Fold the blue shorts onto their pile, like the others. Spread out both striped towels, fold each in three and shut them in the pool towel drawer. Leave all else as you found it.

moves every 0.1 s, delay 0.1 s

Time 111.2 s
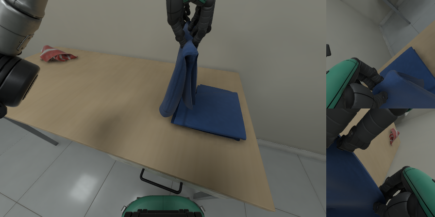C549 R519519362509588546402500520003t515542623i519561626m503558625r488552621l472554610e589489273 L510520321505597525402500520000t516455622i522438626m503441626r487445623l472446609e422523295 E500535

hold
hold
hold
R500499499
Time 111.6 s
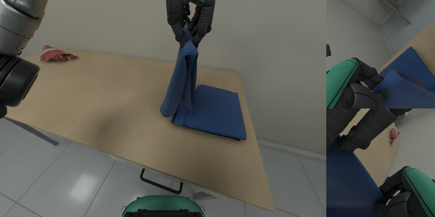C549 R519520362509588546402500520003t515542623i519561626m503558625r488552621l472554610e589489272 L510520321505597525402500520000t516455622i522438626m503441626r487445623l472446609e423523295 E500535

hold
hold
hold
hold
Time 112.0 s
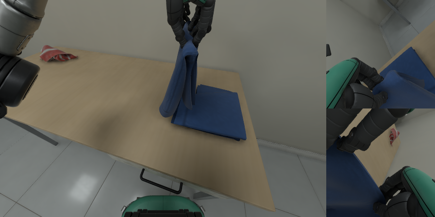C549 R518519362509588546402500520003t515542623i519561626m503558625r488552621l472554610e589489272 L510520321505597525402500520000t516455622i522438626m503441626r487445622l472446609e423523295 E500535

hold
hold
hold
hold
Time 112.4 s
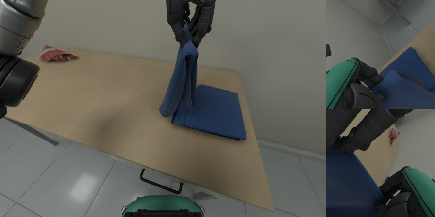C549 R518519361509588546402500520003t515542623i519561626m503558625r488552621l472554610e589489272 L510520321505597525402500520000t516455622i522438626m503441626r487445622l472446609e422523295 E500535

hold
hold
hold
hold
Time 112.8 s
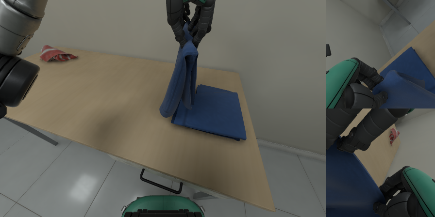C549 R518519362509588546402500520003t515542623i519561626m503558625r488552621l472554610e589489272 L510520321505597525402500520000t516455622i522438626m503441626r487445622l472446609e422523295 E500535

hold
hold
hold
hold
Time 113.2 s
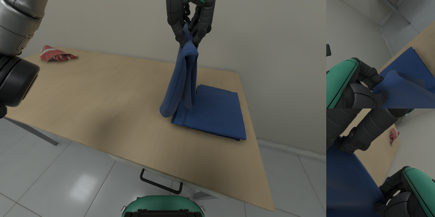C549 R518519362509588546402500520003t515542623i519561626m503558625r488552621l472554610e589489272 L510520321505597525402500520000t516455622i522438626m503441626r487445622l472446609e422523295 E500535

hold
hold
hold
hold
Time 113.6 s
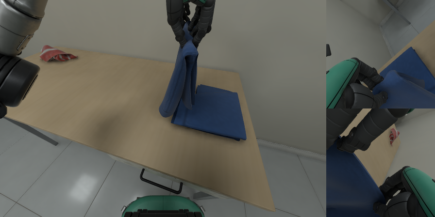C549 R518519362509588546402500520003t515542623i519561626m503558625r488552621l472554610e589489272 L510520321505597525402500520000t516455622i522438626m503441626r487445622l472446609e422523295 E500535

hold
hold
hold
hold
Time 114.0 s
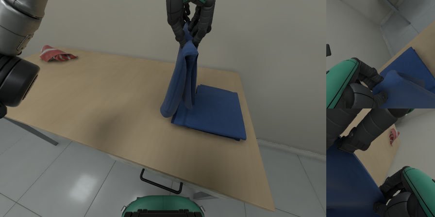C549 R518519362509588546402500520003t515542623i519561626m503558625r488552621l472554610e589489272 L510520321505597525402500520000t516455622i522438626m503441626r487445622l472446609e422523295 E500535

hold
hold
hold
R501500501 L500500500
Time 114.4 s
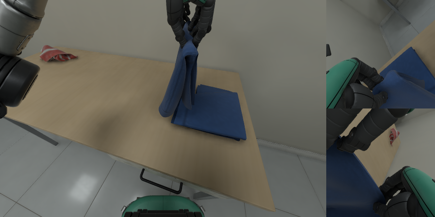C549 R518519362509588546402500520003t515542623i519561626m503558625r488552621l472554610e589489272 L510520321505597525402500520000t516455622i522438626m503441626r487445622l472446609e422523295 E500535

R501504501 L500503501500501500500
R502508502500501500500 L501508501
R503511503500502500500 L501512502500501500500
R504513503500502500500 L501514503500502500500
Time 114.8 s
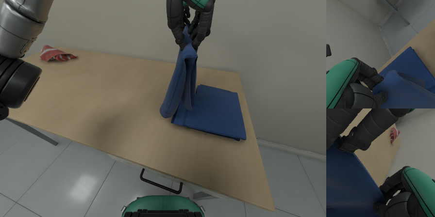C549 R519522362510588546402500521003t515542623i519561626m503558625r488552621l472554610e590489272 L511523322506597525402500522000t516455622i522438626m503441626r487445622l472446609e422525295 E500535

R504515503500503500500 L501515503500502500500
R505517504 L501516503500502500500
R506517503500502500500 L501517503500502500500
R506518502500503500500 L502518502500502500500
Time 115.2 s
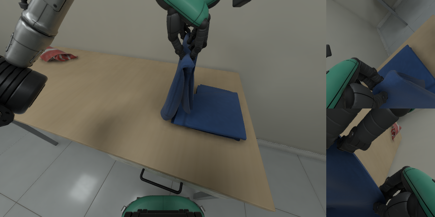C549 R521530364512589545403500524003t515542623i519561626m503558625r488552621l472554610e591491273 L511530323507597525403500525000t516455622i522438626m503441626r487445622l472446609e422530295 E500535

R506517502501503500500 L502518502501502500500
R506516502501502500500 L502517501500502501500
R506515501501502501500 L502516501500502501500
R506515500 L503516500
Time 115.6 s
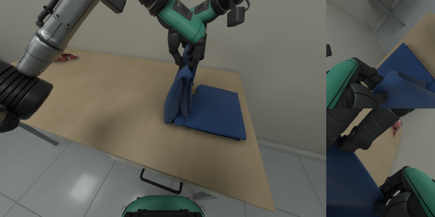C549 R524537364513588545404500528003t515542623i519561626m503558625r488552621l472554610e593493272 L512537324507597525404500528000t516455622i522438626m503441626r487445622l472446609e422534295 E500535

R507515500500501501500i500478491 L504516499501501501500
R508514499500501502500 L505515499501501502500
R509514499501502502500 L507514498501501502500
R510513498501501502500 L509513497500501502500
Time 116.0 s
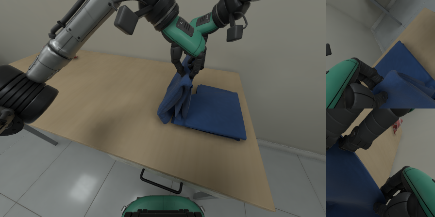C549 R526542364511588545404498529003t514542623i517561626m503558625r488552621l472554610e596494272 L514542324506597526404498529000t516455622i522438626m503441626r487445622l472446609e422536295 E500535

R512511498501501502500 L511512496500501502500
R514510497501501502500 L512511496501501502500
R517509496501501503500 L515510495501500502500e509498502
R519508495 L518510493501500502500e512496503
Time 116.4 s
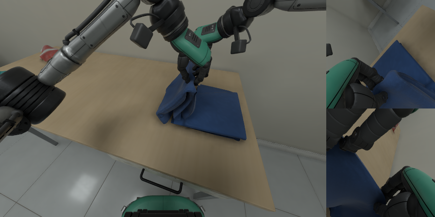C549 R532548362509588546405494530003t514542623i516561625m503558625r488552621l472554610e602498268 L519548323503596526405495530000t516455622i522438626m503441626r487445622l472446609e426537296 E500535

R521507495501500503500 L520508493501500503500
R521508494501500503500 L521508493501500503500
R521507495501501503500 L521508493501500502500
R520508495501501503500 L520509493501500502500
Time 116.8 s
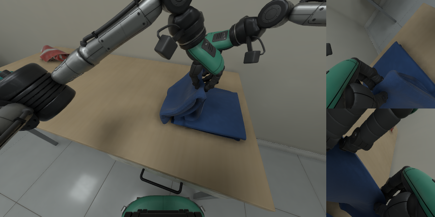C549 R539551360506588547405490530003t514542623i516561626m503558626r488552621l472554610e607502264 L527551321500596527405491531000t516455622i522438626m503441626r487445622l472446609e431536297 E500535

R519508495501500503500 L518509493501500502500
R519509495501500503500 L518509494501500503500
R520509495501500504500 L518510494501500503500
R520510495501500504500 L519511493501500503500
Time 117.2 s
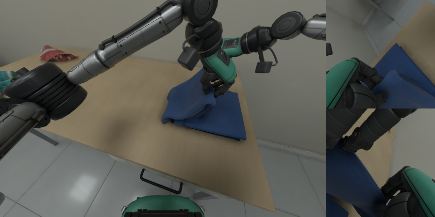C549 R547555358502587548406486530003t514542623i516561626m503558626r488552621l472554610e613508259 L534555319496596528406487531000t516455622i522438626m503441626r487445622l472446609e438535297 E500535

R519510495501500503500 L519510493501500502500
R518508495502501503500 L518509493501500502500
R516508496501501503500 L516509494501500502500
R514507496501500503500 L514508494501500502500
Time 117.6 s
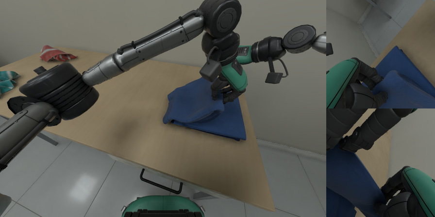C549 R555559356498587550407480530003t514542623i516561626m503558626r488552621l472554610e617514254 L542559316493595530406483531000t516455622i522438626m503441626r487445622l472446609e445535297 E500535

R512506497 L511507496501499502500
R509504498501500501500 L508505497
R504502499 L504503497500500501500
L501501498
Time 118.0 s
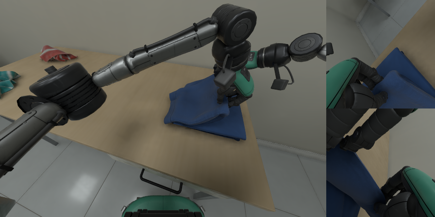C549 R559562355496586551407478530003t514542622i516561626m503558626r488552621l472554610e620518250 L546562315490595531406481530000t516455622i522438626m503441626r487445622l472446609e450535297 E500535

hold
hold
R501498500
hold
R503500500500500501500 L503502498e500497500
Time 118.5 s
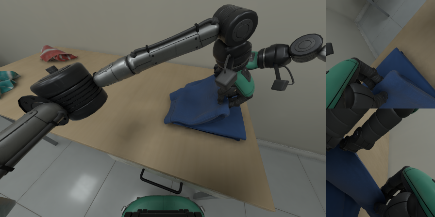C549 R559562355496586551407478530003t514542622i516561626m503558626r488552621l472554610e620518250 L546562315490595530407481530000t516455622i522438626m503441626r487445622l472446609e451535297 E500535

R508504498501500502500 L507505497500500499500e503495500
R513507497501501504500 L512507495e505493500
R516508496501501504500 L516509494500500499500e508491500
R519509496502500504500 L517510494e510490499
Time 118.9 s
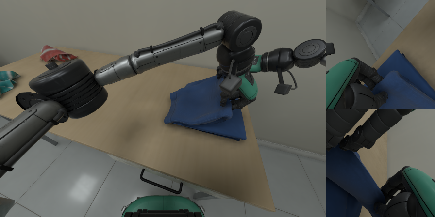C549 R563564353492585552408474530003t514542622i516561626m503558626r488552621l472554610e622521246 L551564314491595530407482530000t516455622i522438626m503441626r487446622l472446609e453532297 E500535

R520510495502500505500 L518511495499500499500e510490498
R519510495502500505500 L518511494499500498500e510490498
R518511496502500504500 L516511494e509490498
R517510496501500504500 L515510495500500498500e510490498
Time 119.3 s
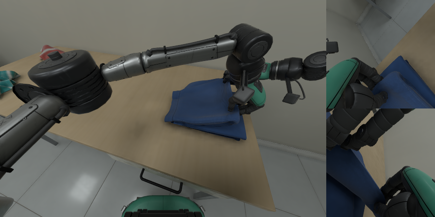C549 R570568351487584553410468529003t514542622i516561626m503558626r488552621l472554610e623525242 L557569312493595529406483531000t516455622i522438626m503441626r487446622l472446609e456529296 E500535

R516509496501501504500 L514510495e509494497
R515509497501501504500 L514510495500500498500
R514509497502500503500 L514510495499500498500
R514510497501500503500 L513511495499500498500
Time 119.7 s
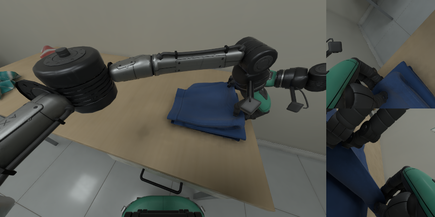C549 R576573350483582555412462529003t514542622i516561626m503558626r488552621l472554610e624528239 L563573310495595529406485531000t516455622i522438626m503441626r487446622l472446609e460527295 E500535

R514510497501500503500 L512510496500500498500
R513509497501500503500 L512509496500500498500
R512507497501501503500 L511508496
R509505498501501503500 L508507496499500499500
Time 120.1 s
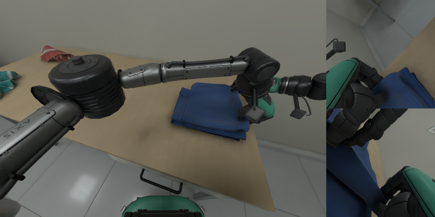C549 R582578348479580556414458528003t514542622i516561626m503558626r488552621l472554610e624530237 L569578309497596528406488531000t516455622i522438626m503441626r487446622l472446609e465530294 E500535

R507504499501500502500 L506506497
R504503500 L504504498500500499500
R502501500
hold
